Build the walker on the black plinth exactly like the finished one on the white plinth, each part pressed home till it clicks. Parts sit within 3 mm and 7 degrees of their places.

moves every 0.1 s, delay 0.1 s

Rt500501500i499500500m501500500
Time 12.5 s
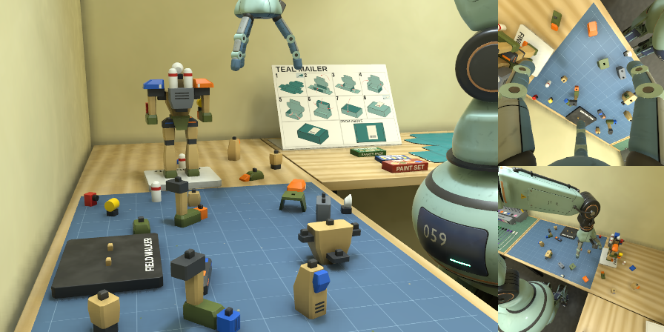C513 R507507509500600500545500411142t500418647i571541647m429541647e575415463

R500496499t500512500i490494500m510494500
R499491499
R494490493500497500500t500511499i491495499m509495499
R487492484501494499500t500507499i491495499m509495499
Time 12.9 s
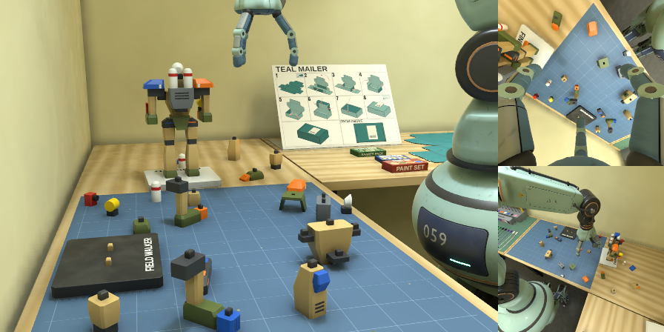C513 R505503506500600500548500412122t500431647i560534647m440534647e575415463

R478499473501490499500t500506500i490495500m510495500
R469508464501487498500t500505500i490494500m510494500
R465516458501485498500t500506500i489494500m511494500
R464521456501484498500t500507500i490494500m510494500
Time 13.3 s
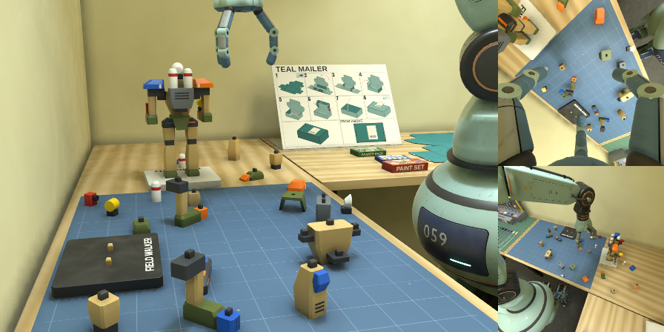C513 R493507493503600503562500422102t500438647i549529647m451529647e568417461

R464524457501485498500t500508500i490494500m510494500
R464526458501485498500t500508500i490494500m510494500
R465528458501485498500t500508500i490494500m510494500
R466530459500485499500t500509500i490494500m510494500
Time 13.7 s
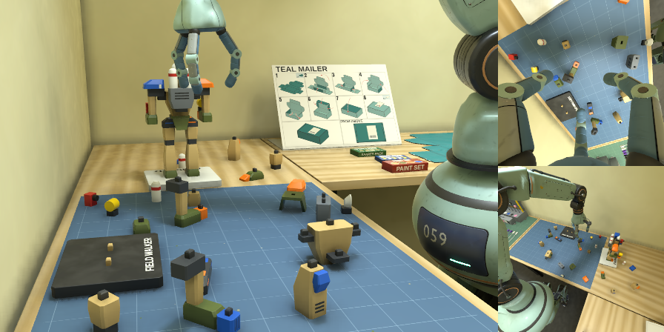C513 R477518474507600506579498438077t500447646i537522647m463522647e554425458

R467531459500485499500t500510500i496497500m504497500
R467532460500486498500t500512500i496497500m504497500
R468535462500486498500t500512500i497498500m503498500
R469537463500486498500t500504499i492496498m508496498
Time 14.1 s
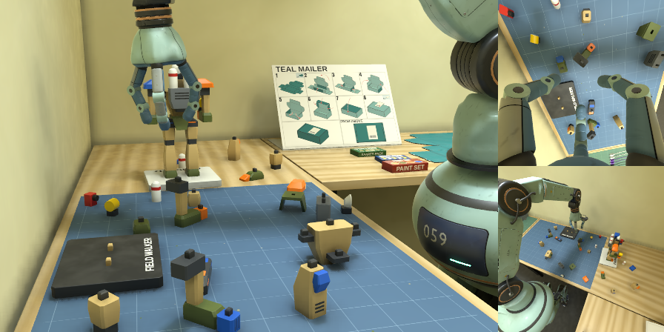C513 R461534455509599508591495460057t500462647i531517647m469517647e538438453

R473536467500488498500t500518495i474485490m526485490
R478535474500491499500t500507499i492496498m508496498
R485529483500494500500t500521494i480489491m520489491
R492520492499497500500t500494503i514508505m486508505
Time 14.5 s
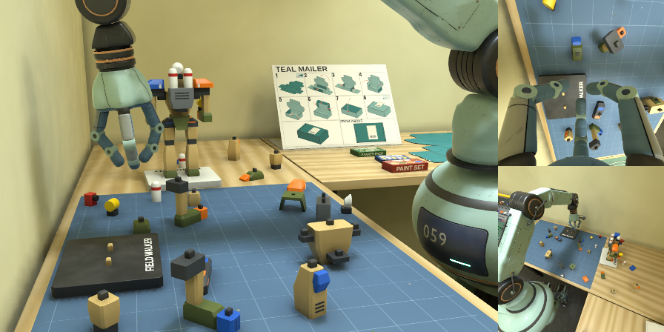C513 R452548445510599510596493472018t500478643i513507641m487507641e527453447

R497511497
hold
hold
hold
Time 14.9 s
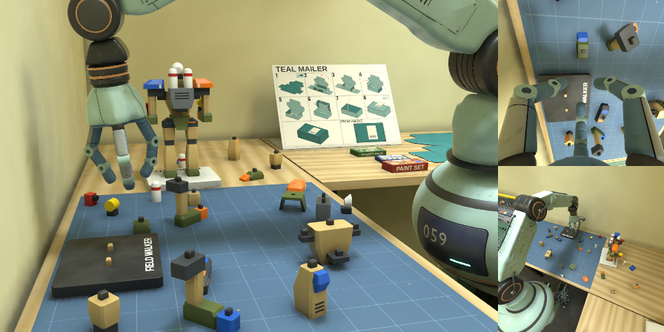C513 R452550444510599509596493472050t500466647i528516647m472516647e526455447

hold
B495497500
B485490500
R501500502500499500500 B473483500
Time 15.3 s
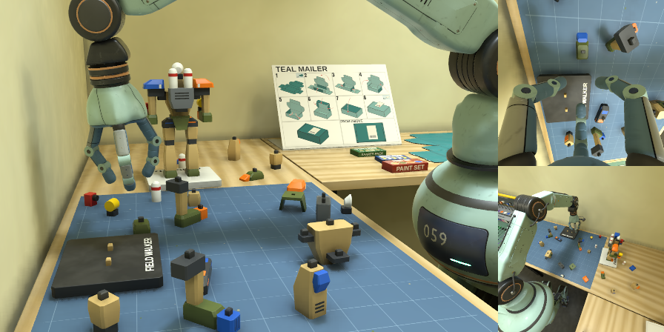C513 R453550446510599510596493472051t500466647i529517647m471517647e528455450

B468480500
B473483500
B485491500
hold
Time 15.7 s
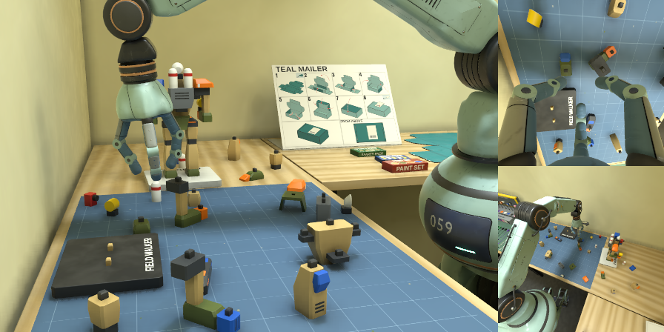C513 R461549460510599509596493473051t500466647i529517647m471517647e534455461

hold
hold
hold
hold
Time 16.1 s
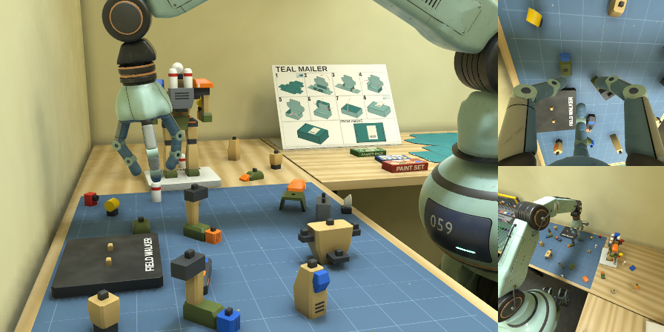C513 R460550458510599510596493473051t500466647i529517647m471517647e534455460

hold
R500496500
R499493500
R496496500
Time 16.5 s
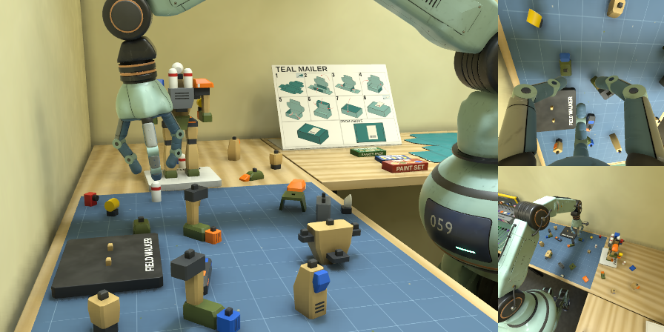C513 R460548458510599510596493473051t500466647i529517647m471517647e534454460

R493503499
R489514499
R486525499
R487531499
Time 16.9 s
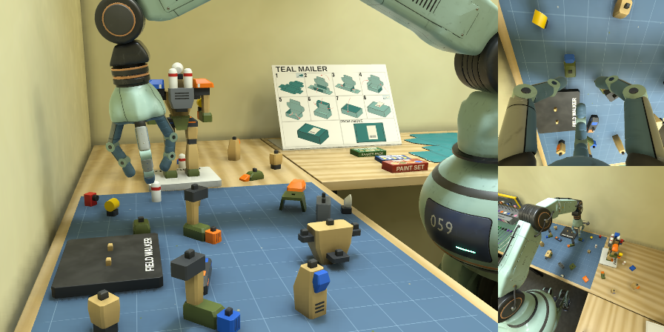C513 R456554458510599510596493473051t500466647i529517647m471517647e530462460

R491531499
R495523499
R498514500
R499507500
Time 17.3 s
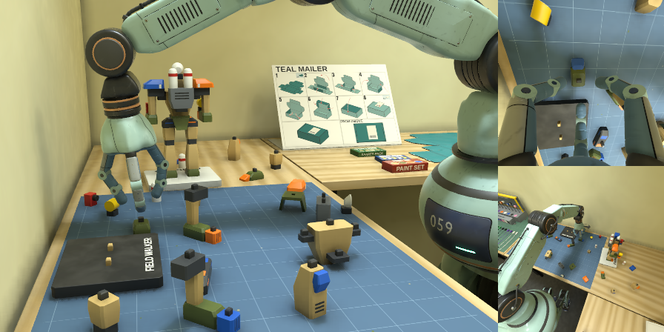C513 R453565458510599510596493473051t500466647i529517647m471517647e527470460

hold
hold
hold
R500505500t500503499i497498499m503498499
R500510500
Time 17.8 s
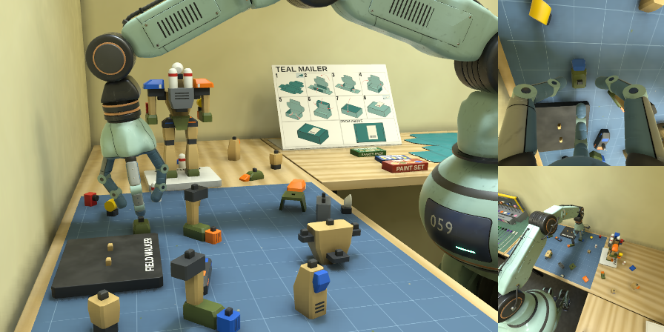C513 R453566458510599510596493473051t500467647i529516646m471516646e526470460

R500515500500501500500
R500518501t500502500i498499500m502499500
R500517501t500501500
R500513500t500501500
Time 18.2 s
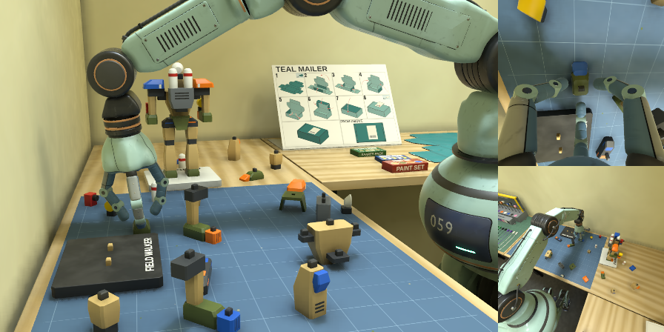C513 R453572458510599509596493472044t500470646i526515646m474515646e525474460

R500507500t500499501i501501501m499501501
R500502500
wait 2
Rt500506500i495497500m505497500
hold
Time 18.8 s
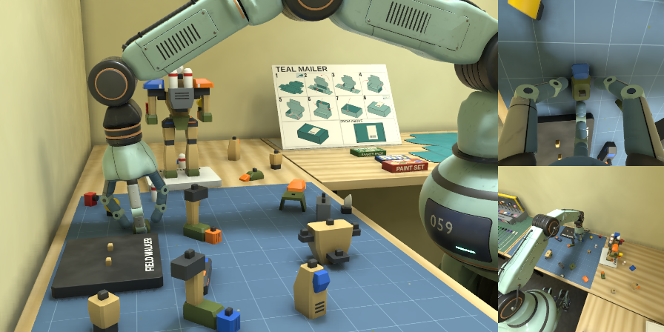C513 R453574458510599509596493472044t500470647i526515647m474515647e525475460

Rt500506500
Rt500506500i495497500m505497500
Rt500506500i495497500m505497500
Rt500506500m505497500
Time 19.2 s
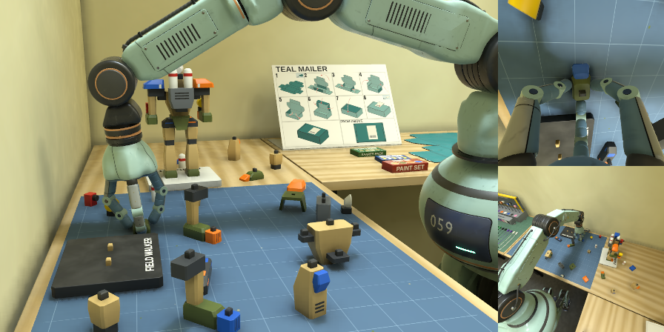C513 R453574458510599509596493472032t500477647i521512647m479512647e525475460

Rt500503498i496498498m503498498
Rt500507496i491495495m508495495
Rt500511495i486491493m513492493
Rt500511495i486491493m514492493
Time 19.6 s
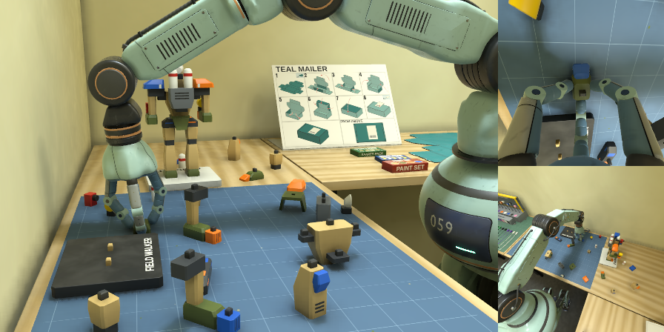C513 R453574458510599509596493472029t500478646i519512646m481511646e525475460

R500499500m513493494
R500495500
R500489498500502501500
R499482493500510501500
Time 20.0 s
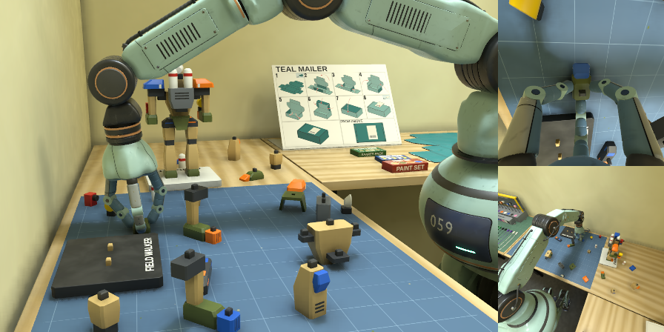C513 R453573458510599509596493471027t500479646i519512646m482510646e525473460

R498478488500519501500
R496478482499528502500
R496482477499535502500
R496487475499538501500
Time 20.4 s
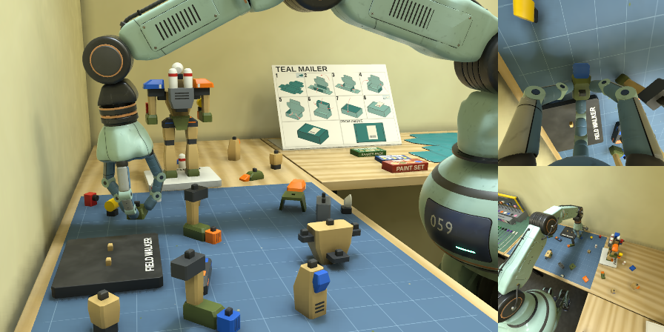C513 R451564451509599505581496441027t500479646i519512646m482510646e526471458

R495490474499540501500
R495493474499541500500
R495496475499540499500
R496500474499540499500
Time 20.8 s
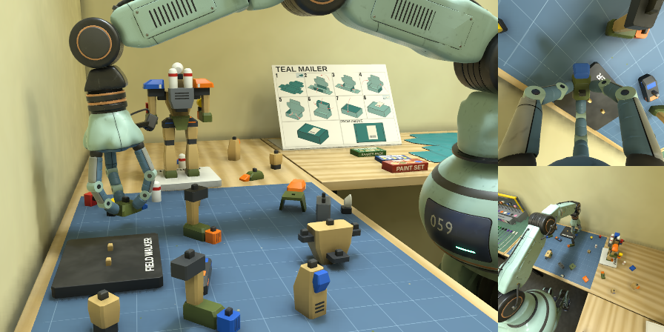C513 R449560440510599499533495406027t500479646i519512646m482510646e525476455

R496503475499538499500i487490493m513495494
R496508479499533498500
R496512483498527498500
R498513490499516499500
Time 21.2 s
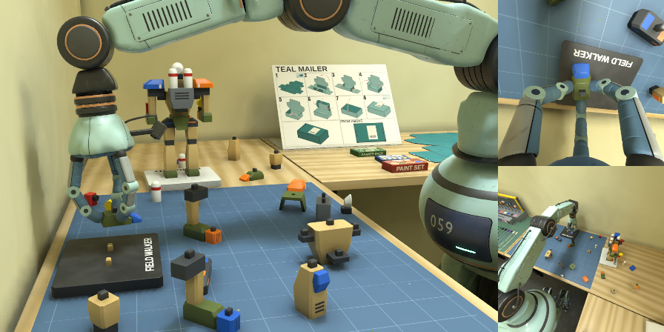C513 R447562430510599492480494402027t500479646i519511646m482511646e524483452

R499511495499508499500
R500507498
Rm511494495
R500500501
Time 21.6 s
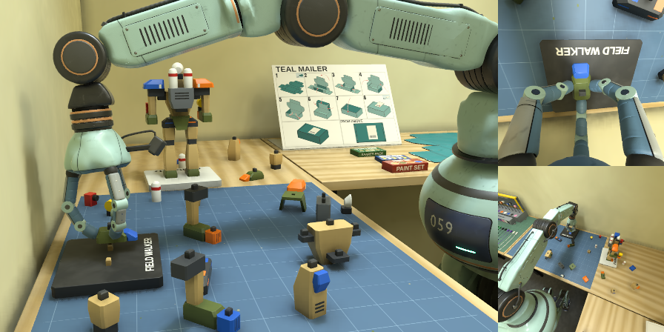C513 R447566427510599490469493405027t500479646i519511646m482511646e524485452

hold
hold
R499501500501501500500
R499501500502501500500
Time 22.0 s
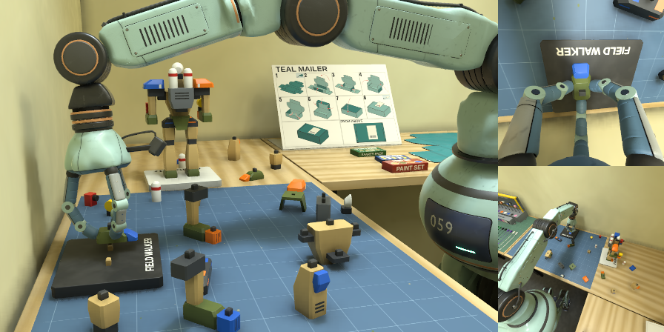C513 R447566428510599490469493405027t500479646i519511646m482511646e524486452

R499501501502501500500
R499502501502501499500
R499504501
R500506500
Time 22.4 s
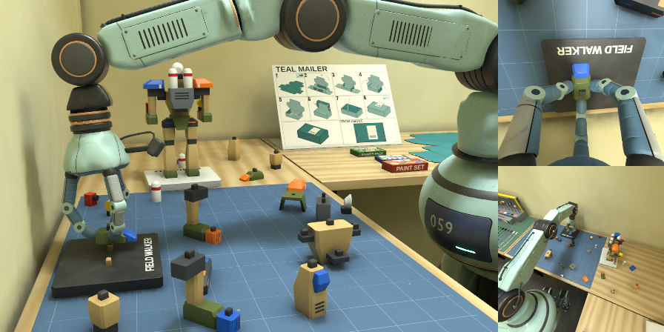C513 R446567428511599493467497406027t500479646i519511646m482511646e523489451

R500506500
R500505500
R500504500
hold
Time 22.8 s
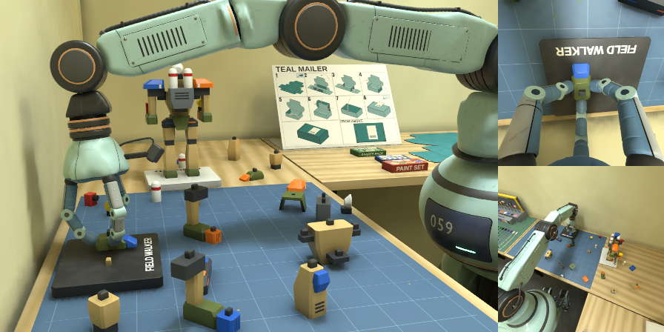C513 R446569428511599493467497406027t500479646i519511646m482511646e523490451

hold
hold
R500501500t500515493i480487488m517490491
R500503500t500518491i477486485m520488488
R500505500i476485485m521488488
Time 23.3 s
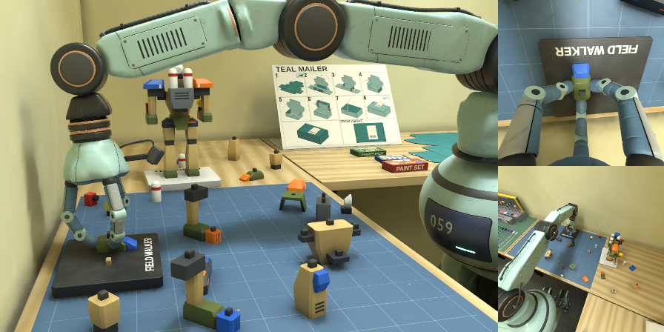C513 R446570428511599493467497406026t500479646i519511646m483510645e523491451

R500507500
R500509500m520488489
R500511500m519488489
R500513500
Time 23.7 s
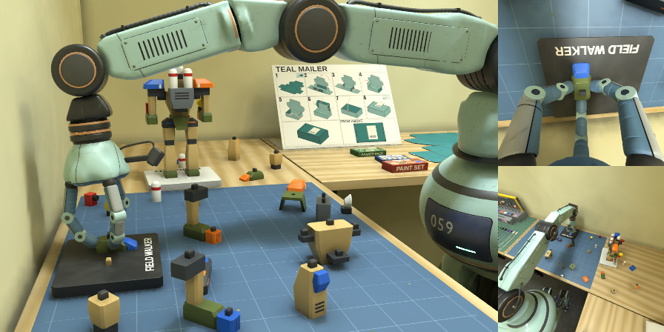C513 R446570428510599492467496406025t500480646i519511646m484510645e523492451

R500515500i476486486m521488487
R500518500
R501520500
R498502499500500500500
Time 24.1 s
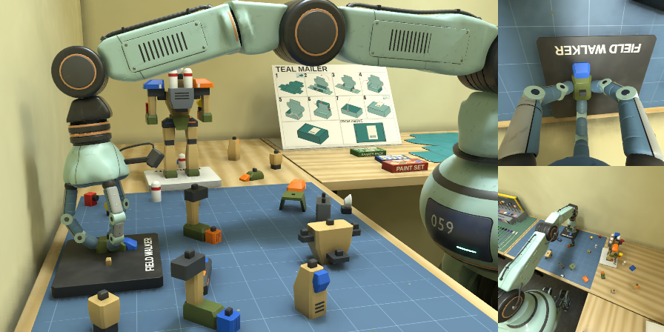C513 R446571428510599492467496406025t500480645i519512646m485510644e523493451

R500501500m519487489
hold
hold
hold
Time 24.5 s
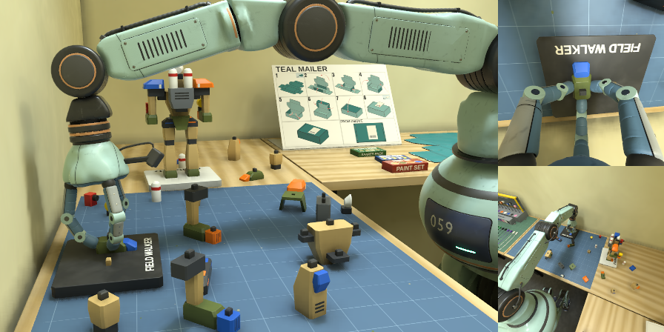C513 R446570428510599492467496406024t500480645i519512646m485510644e523491451

hold
R501502500501500499500i477487487m518489489
R501501500t500508497i489493495m509495496
R501500500t500499500i501500500m501500500
R501499500t500497500i502501500m498501500
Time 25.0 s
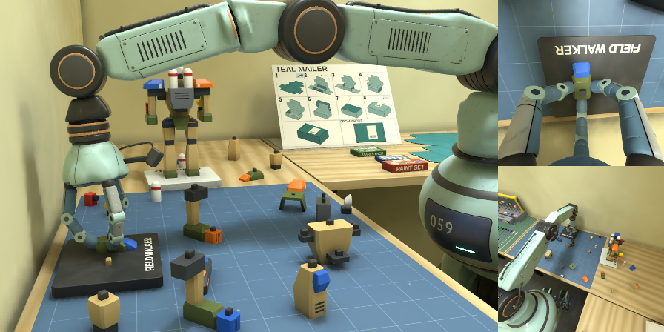C513 R446570428510599493467497406026t500479645i520512646m484511645e523491451

R501499500t500496500i504502500m497502500
Rt500493500i505502500m494503500
R501499500t500493501i505502500m492504501
R500499500i503501500m493503501
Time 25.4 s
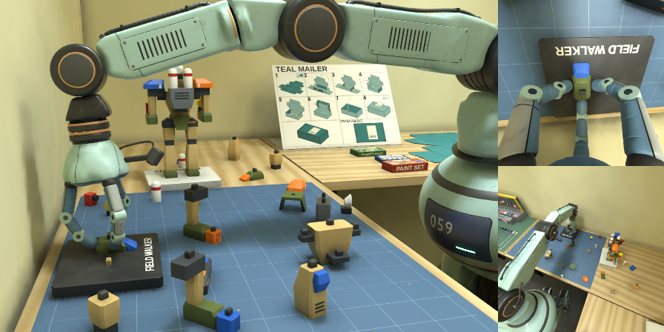C513 R446570428510599493467497406036t500474646i524514646m480513645e523491451

R500498500
R501493501500501500500m498500501
R503486503500503500500
R510478510501513499500
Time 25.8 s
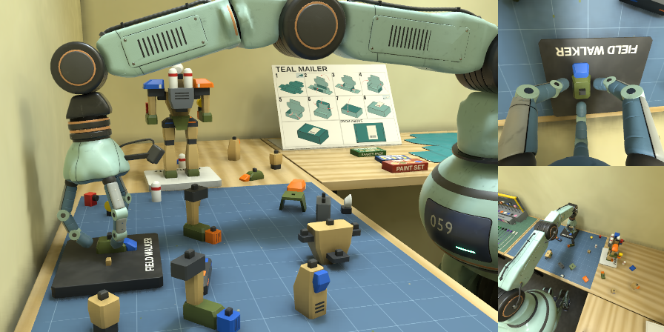C513 R447566428510599493465497406044t500470646i526515646m474515646e524486451

R519473518503525498500
R526469526504535498500
R529470530504541498500
R529473533504543497500
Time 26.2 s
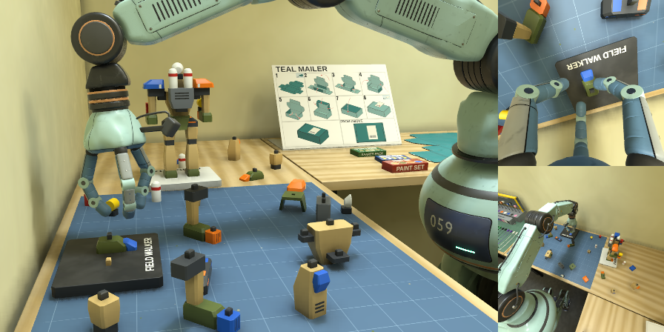C513 R456555437509599493431501428044t500470646i526515646m474515647e532460456

R529475534505544497500
R527478534505543497500
R526479534504543497500
R525480536504544497500
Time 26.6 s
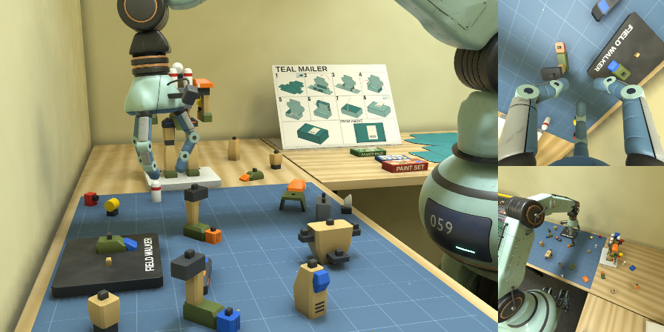C513 R468545452508599494401507486044t500470646i526515646m474515647e543443463

R524481536504544498500
R523483536504543498500
R522484536503543498500
R521485537503543498500
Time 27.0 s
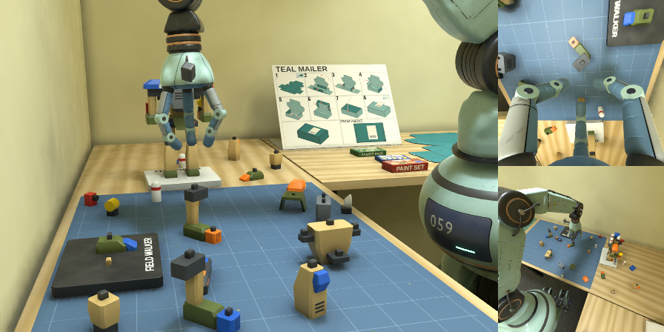C513 R480536469506600494419508558044t500470646i526515646m474515647e553432469

R520486538503543498500
R519488538503544498500
R519489538503544499500
R518490538503543499500
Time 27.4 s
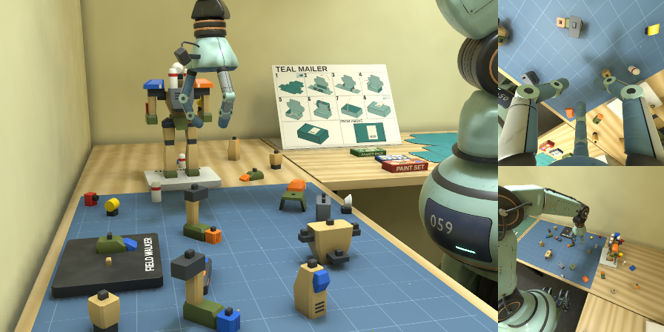C513 R488531484504600494465507593044t500470646i526515646m474515647e561426474

R517491539503543499500
R515493540503544499500
R515496539503543499500
R514498540503544499500
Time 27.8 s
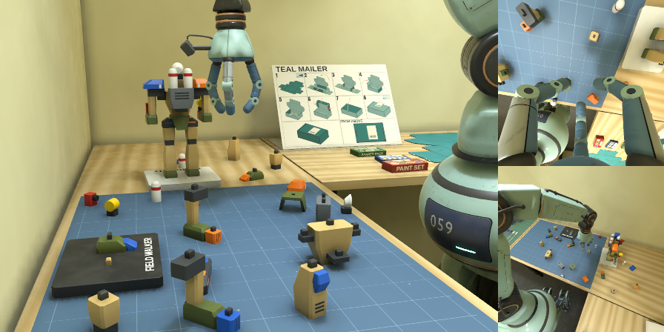C513 R496527503502600496538503592044t500470646i526515646m474515647e566423478

R513500541502543499500
R512503542502543499500
R511506541502544500500
R510510542502544500500
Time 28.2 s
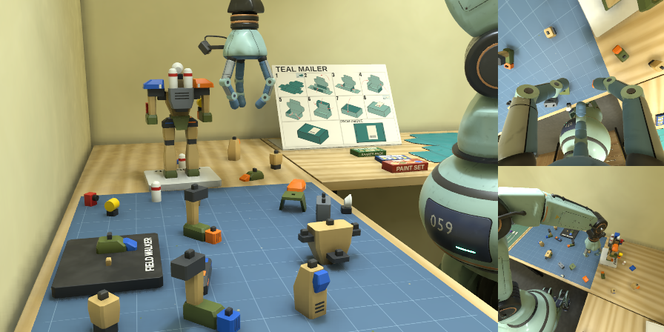C513 R502528519501600498583501556044t500470646i526515646m474515647e567423484

R509516542502543500500
R508525543502543500500
R506534542502542500500
R504544536501535501500
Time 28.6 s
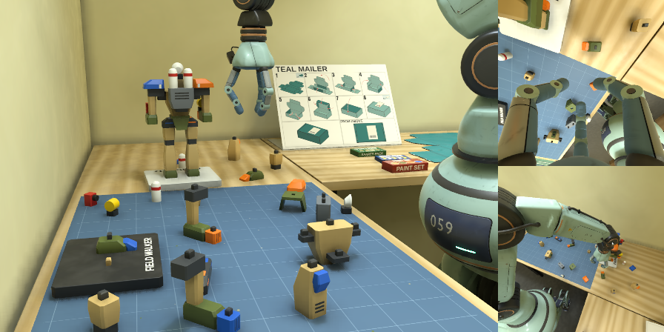C513 R506539540500600500599500485044t500470646i526515646m474515647e562428494

R502550528501527501500
R501550518501518500500
R500544510501510500500
R500532504
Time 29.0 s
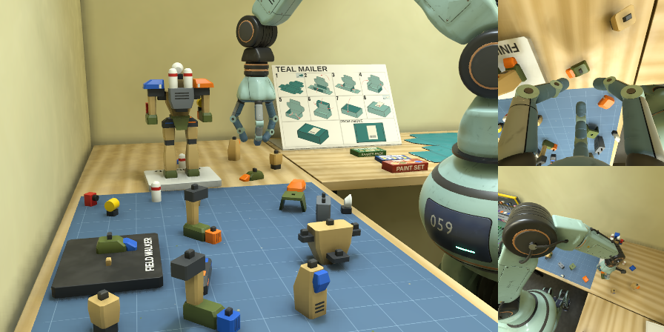C513 R507560549500600500590500456044t500470646i526515646m474515647e553438505

R500520501501501501500
R500509500
hold
hold
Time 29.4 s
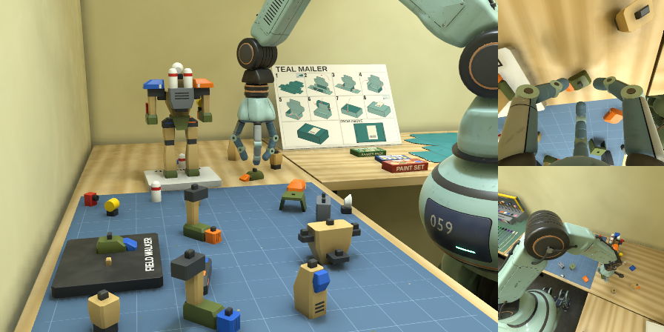C513 R507565550499600501590501455044t500470646i526515646m474515647e551441506

R500500500
R500501500t500498500i502501500m498501500
R500505499500500499500
R499511499499501499500
R499516500
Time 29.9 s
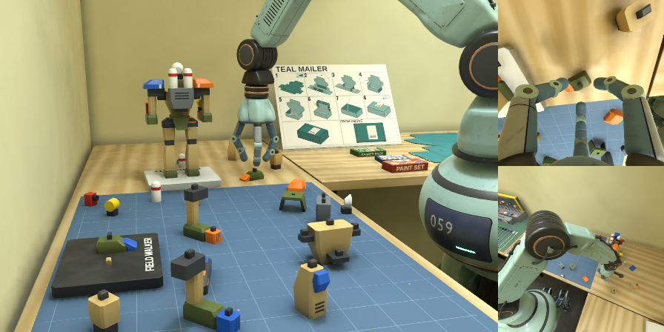C513 R507568549500600501589500455047t500469646i527516646m473516647e550443507

R500518500
R500516499
R500513500
R500507500
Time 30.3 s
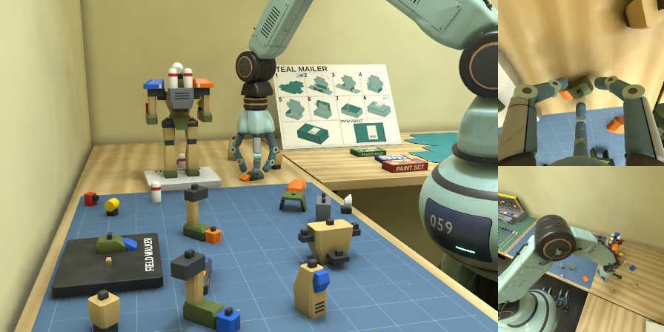C513 R507574549500600500589500455048t500469646i528516646m472516647e548447509

hold
hold
hold
Rt500504500i496498500m505498500
hold
